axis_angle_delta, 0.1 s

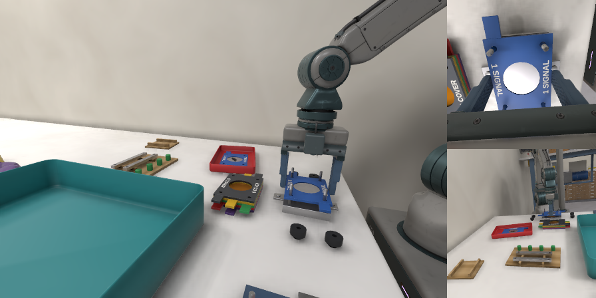R 365 82 42, -1 0 -100, -100 3 1, 83. Base. Camera 416 521 231, 28 -92 -28, -96 -29 2

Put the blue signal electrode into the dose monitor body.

position: 0.0 0.0 -0.5; rotation: 0.19 0.73 -0.65 0.1; gripper: 7.8
base: 0.0 0.0 0.0
